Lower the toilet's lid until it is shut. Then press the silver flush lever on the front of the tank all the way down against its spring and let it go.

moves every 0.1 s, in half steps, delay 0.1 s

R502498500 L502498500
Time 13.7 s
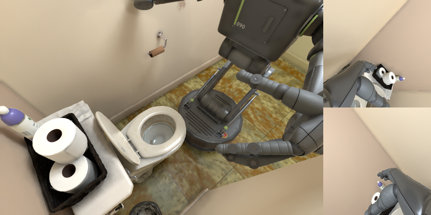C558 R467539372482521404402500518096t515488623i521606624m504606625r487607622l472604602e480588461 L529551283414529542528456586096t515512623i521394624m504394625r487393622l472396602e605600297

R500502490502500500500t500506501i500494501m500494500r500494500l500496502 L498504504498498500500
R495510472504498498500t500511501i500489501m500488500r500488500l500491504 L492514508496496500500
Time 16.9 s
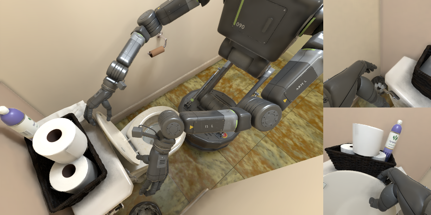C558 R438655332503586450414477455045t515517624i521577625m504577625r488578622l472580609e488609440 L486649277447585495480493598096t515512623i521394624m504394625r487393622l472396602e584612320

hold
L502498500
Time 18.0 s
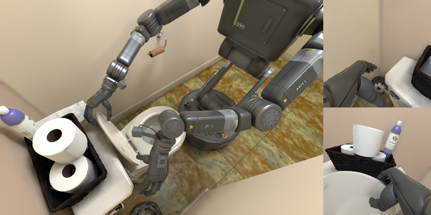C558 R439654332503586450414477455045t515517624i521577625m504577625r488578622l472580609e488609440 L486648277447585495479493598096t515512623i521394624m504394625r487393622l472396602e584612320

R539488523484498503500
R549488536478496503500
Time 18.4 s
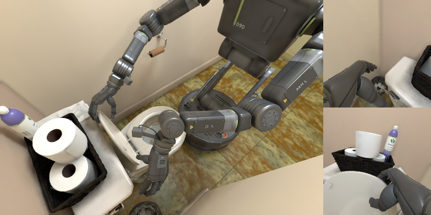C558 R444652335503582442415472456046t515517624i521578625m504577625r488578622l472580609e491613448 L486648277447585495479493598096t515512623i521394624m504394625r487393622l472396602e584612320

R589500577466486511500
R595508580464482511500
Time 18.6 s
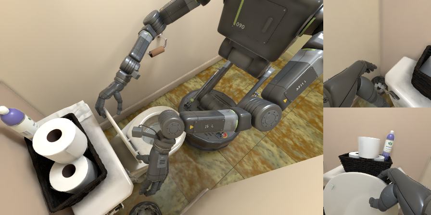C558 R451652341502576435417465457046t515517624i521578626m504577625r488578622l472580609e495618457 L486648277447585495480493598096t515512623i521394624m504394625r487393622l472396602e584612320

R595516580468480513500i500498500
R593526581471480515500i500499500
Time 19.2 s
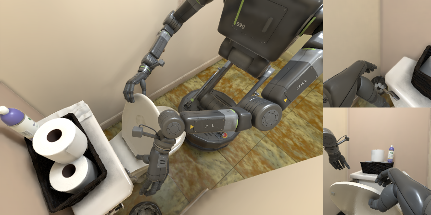C558 R475656361507557418430444455048t515513624i521577626m504577625r488578622l472580609e521631483 L486648277447585495480493598096t515512623i521394624m504394625r487393622l472396602e584612320

R579566567491480522500t499505500
R574572563495482524500t499507500e561512520
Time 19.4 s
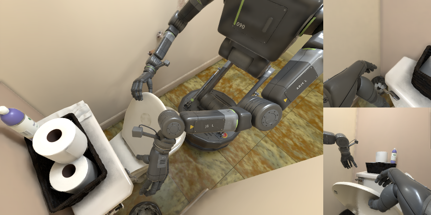C558 R483661368509553416437437454049t516512624i521577626m504577625r488578622l472580609e529632487 L486648277447585495480493598096t515512623i521394624m504394625r487393622l472396602e584612320

R568580557499484526500
R566586552501488528500t499509499
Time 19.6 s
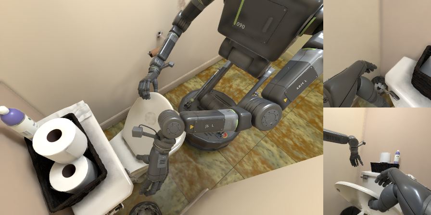C558 R492670375510552415447430451050t515511625i521577626m504577625r488578622l472580609e534633489 L486648277447585495480493598096t515512623i521394624m504394625r487393622l472396602e584612320

R560592546505490530500t499509499
R556596542507494530500t499510499
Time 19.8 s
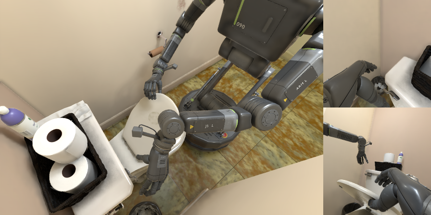C558 R499678381509553416456426449049t516512625i521577626m504577625r488578622l472580609e540635490 L486648277447585495480493598096t515512623i521394624m504394625r487393622l472396602e584612320

R549602536511498530500
R545606530511502530500t499508499
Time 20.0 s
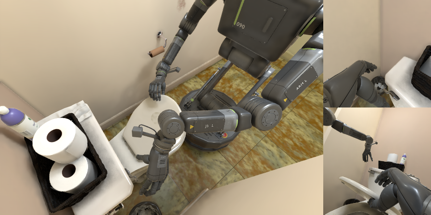C558 R504688385506556417464424446047t516515624i521577626m504577625r488578622l472580609e544637488 L486648277447585495480493598096t515512623i521394624m504394625r487393622l472396602e584612320

R539606523513506528500 L502498500
R533602515515508525500t498506499
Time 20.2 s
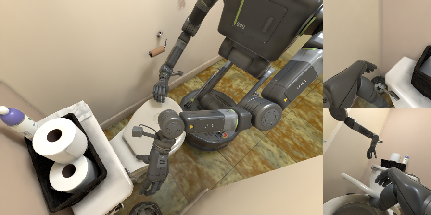C558 R508698388500559419471423444044t516517624i521577626m504577625r488578622l472580609e548639485 L486648277447585495480493598096t515512623i521394624m504394625r487393622l472396602e584612320

R524590507515512521500
R518578503513512518500t499505500
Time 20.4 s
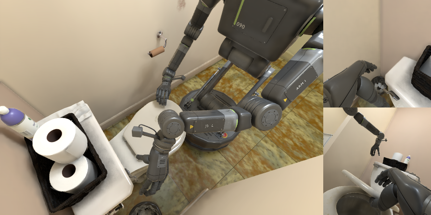C558 R511708390493562422476423441044t515518624i521577626m504577625r488578622l472580609e552642480 L486648277447585495480493598096t515512623i521394624m504394625r487393622l472396602e584612320

R512558500508510512500t500505500
R508544500506508508500t501505500
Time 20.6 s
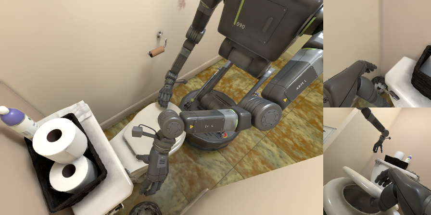C558 R513717391486564425478424439044t513517624i521577626m504577625r488578622l472580609e554644475 L486648277447585495479493598096t515512623i521394624m504394625r487393622l472396602e584612320

R506526502504506506500
R504514506t502505500
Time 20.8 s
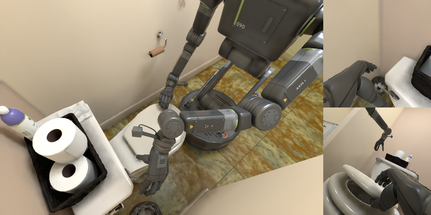C558 R513721392483565426479424439045t513517624i521577626m504577625r488578622l472580609e554645471 L486648277447585495479493598096t515512623i521394624m504394625r487393622l472396602e584612320

R504506512
R505504516
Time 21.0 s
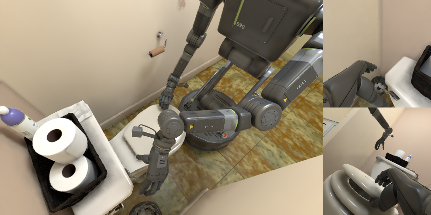C558 R514724392480565427479424438045t514516624i521577626m504577625r488578622l472580609e555646469 L486648277447585495479493598096t515512623i521394624m504394625r487393622l472396602e584612320

R505502516t501506500
R505500518
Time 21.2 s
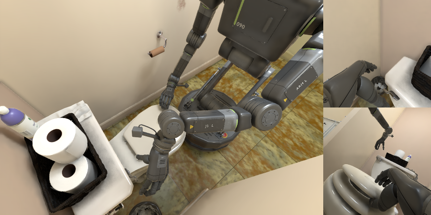C558 R514724394480565427479424438046t515516624i521577626m504577625r488578622l472580609e555646469 L486648277447585495479493598096t515512623i521394624m504394625r487393622l472396602e584612320

R507498520
R507494522
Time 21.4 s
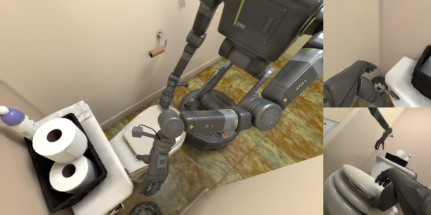C558 R514725395480565427479424438046t515515625i521577626m504577625r488578622l472580609e554646469 L486648277447585495479493598096t515512623i521394624m504394625r487393622l472396602e584612320

R509484530t500508499
R511474536
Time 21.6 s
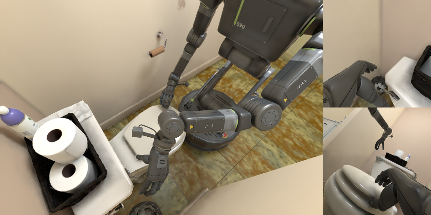C558 R515725397480565427479424438047t515515625i521577626m504577625r488578622l472580609e555645471 L486648277447585495479493598096t515512623i521394624m504394625r487393622l472396602e584612320

R514460540t500503499
R511446538t500496500
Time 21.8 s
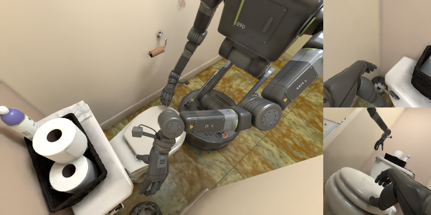C558 R516723400480565427479424438040t515521624i521577626m504577625r488578622l472580609e557644475 L486648277447585495480493598096t515512623i521394624m504394625r487393622l472396602e584612320

R509426532
R507416526t500496501
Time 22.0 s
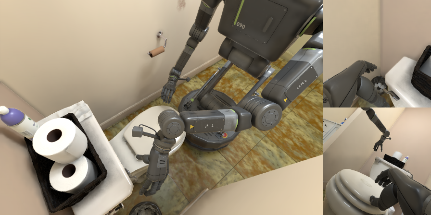C558 R517718404480566427479425438041t515520624i521577626m504577625r488578622l472580609e560641482 L486648277447585495480493598096t515512623i521394624m504394625r487393622l472396602e584612320

R507420514
R504432506
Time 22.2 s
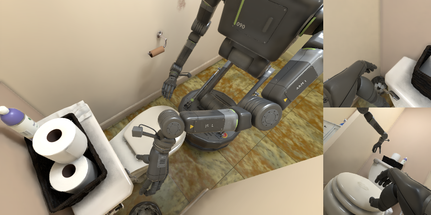C558 R518710407480566428479425437044t515518624i521577626m504577625r488578622l472580609e563637490 L486648277447585495480493598096t515512623i521394624m504394625r487393622l472396602e584612320

R502458502
hold
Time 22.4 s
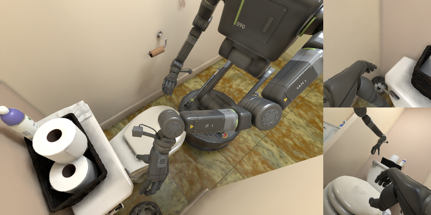C558 R518704408480566427479425437045t515517625i521577626m504577625r488578622l472580609e564633495 L486648277447585495480493598096t515512623i521394624m504394625r487393622l472396602e584612320

hold
hold
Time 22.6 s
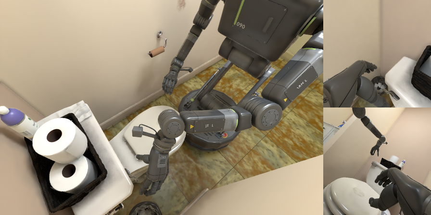C558 R518701408480566427479425438045t515516625i521577626m504577625r488578622l472580609e565632497 L486648277447585495480493598096t515512623i521394624m504394625r487393622l472396602e584612320

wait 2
R500500500
hold
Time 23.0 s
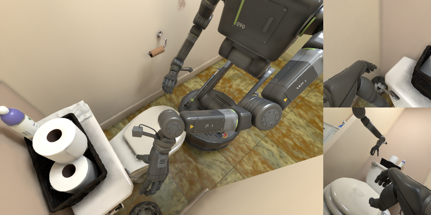C558 R518702408480566427479425438045t515516625i521577626m504577625r488578622l472580609e565632496 L486648277447585495479493598096t515512623i521394624m504394625r487393622l472396602e584612320

hold
hold
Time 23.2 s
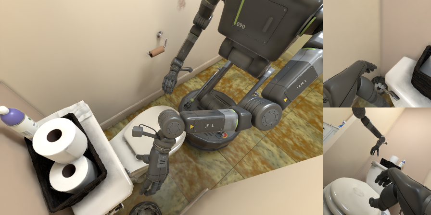C558 R518702408480566427479425438045t515516625i521577626m504577625r488578622l472580609e565632496 L486648277447585495479493598096t515512623i521394624m504394625r487393622l472396602e584612320

Lt505497501i500497499m500499500
Lt534476501i501487494m500492499r500497499
Lt557446489i503478488m500478495r499488496l498496497
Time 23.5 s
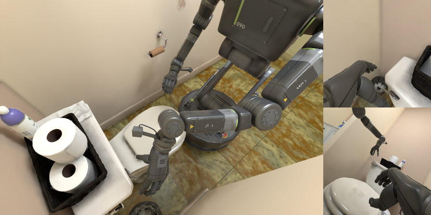C558 R518702408480566427479425438045t515516625i521577626m504577625r488578622l472580609e565632496 L486648277447585495479493598096t519510624i521392623m504393625r487393622l472396602e584612320

Lt551421468i505469477m500465486r497476488l494493495
Lt513414454i504475480m500469484r496473484l491487489
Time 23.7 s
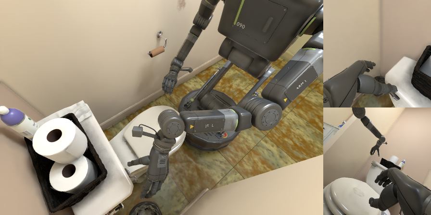C558 R518702408480566427479425438045t515516625i521577626m504577625r488578622l472580609e565632496 L486648277447585495479493598084t564476619i523378616m504377622r487385619l471395602e584612320

Lt484436462m500481487l491485486
Li501494494m501490491r498490492l494489489
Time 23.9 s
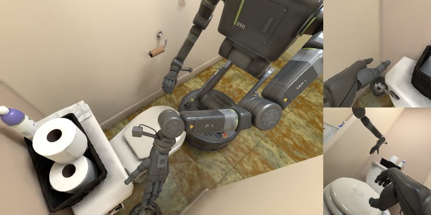C558 R518702408480566427479425438045t515516625i521577626m504577625r488578622l472580609e565632496 L486648277447585495479493598045t575418588i526361603m504355611r484366608l465388597e584612320

Lt490489493i499502502m500496496r499496496l497495494
Lt497505504i494523518m500519512r500507505l498498498
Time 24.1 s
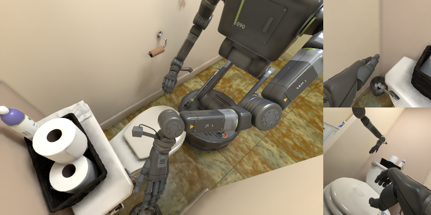C558 R518702408480566427479425438045t515516625i521577626m504577625r488578622l472580609e565632496 L486648277447585495479493598030t560399576i526359600m504350606r483360603l462382591e584612320

Lt494521512i491556528m499568518r502545518l501519511
Lt483535512i493578520m501598486r505587499l509559508
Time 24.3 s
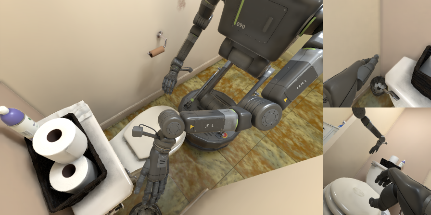C558 R518702408480566427479425438045t515516625i521577626m504577625r488578622l472580609e565632496 L486648277447585495479493598019t558402579i522373613m504363615r483366608l461383592e584612320

Lt471543502i498567505m502578458r506584461l515575480
Lt472536494i500538497m502535458r505548447l512553457
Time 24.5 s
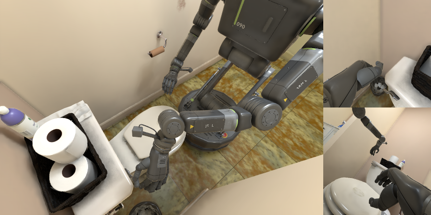C558 R518702408480566427479425438045t515516625i521577626m504577625r488578622l472580609e565632496 L486648277447585495479493598000t546424588i516427629m504439610r486432614l467426604e584612320

Lt482522494i501515497l509518465
Li500503499m501502493l503502486
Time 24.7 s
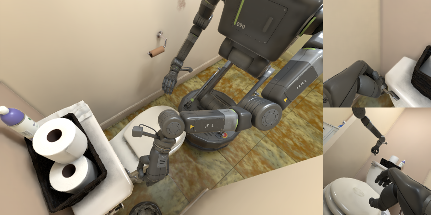C558 R518702408480566427479425438045t515516625i521577626m504577625r488578622l472580609e565632496 L486648277447585495479493598000t528449584i517448626m506456581r490459573l476461569e584612320

Lt496503497m500500494r500500497l501500495
L502502500t497502498i500502499m500500496
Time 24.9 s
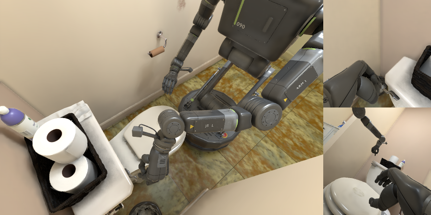C558 R518702408480566427479425438045t515516625i521577626m504577625r488578622l472580609e565632496 L486648277447585495479493598000t524455582i517450625m506457578r490460567l478462563e584612320

R500496498e506504502 L502510500t499501499e496518512
Re506508508 L502520500t499500499i500498501e493540520
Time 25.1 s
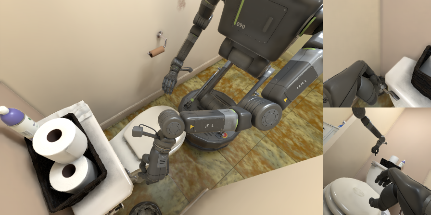C558 R518702408480566427479425438045t515516625i521577626m504577625r488578622l472580609e565632496 L486648277447585495479493598000t522456581i517453624m506456575r490459567l478462560e584612320

Re507512514 L500532500i500498501l500500499e489558524
Re503514520 L502536498e489566522
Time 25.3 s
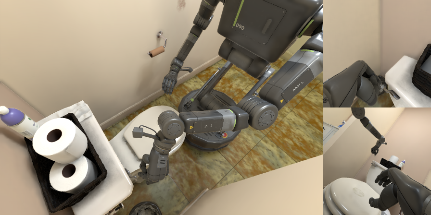C558 R518702408480566427479425438045t515516625i521577626m504577625r488578622l472580609e565633497 L486651278447585495480493598000t522456581i518453624m506456575r490459567l478462560e583615322

Re503516522 L500540500500500500500e487572523
Re503516522 L502542498e487576523
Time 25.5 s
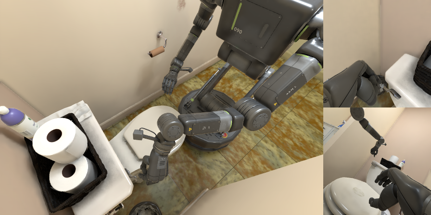C558 R518702408480566427479425438045t515516625i521577626m504577625r488578622l472580609e566634498 L486655278447585495480493598000t521456580i518452625m506456575r490459567l478462560e582621324

Re503518520 L500542500e485576523
Re503516518 L502536498e487570523
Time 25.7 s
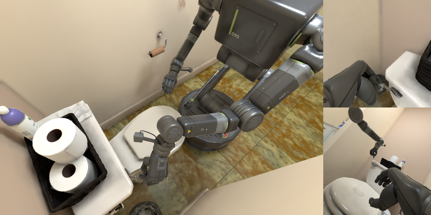C558 R518702408480566427479425438045t515516625i521577626m504577625r488578622l472580609e566636500 L486658278448585496480493598000t521456580i518452625m506456575r490459567l478462559e581629327

R502498500e501514514 L502532500e485562523
Re500512512 L502524500e485552525
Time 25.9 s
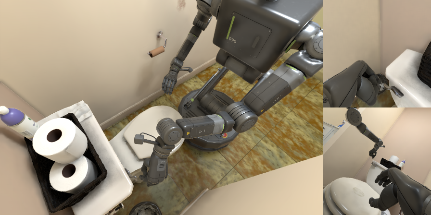C558 R518702408480566427479425438045t515516625i521577626m504577625r488578622l472580609e566638502 L486663277448585496480493598000t521456580i518452625m506456575r490459567l478462559e580636329

R502500500e500510508 L500514500e483540525
Re500506504 Le485524527
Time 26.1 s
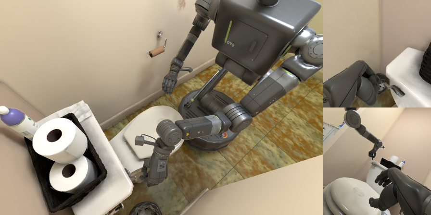C558 R518702408480566427479425438045t515516625i521577626m504577625r488578622l472580609e566639503 L486665277448585495480493598000t521456580i518452625m506456575r490459567l478462559e579641331

L502498498
L502496500
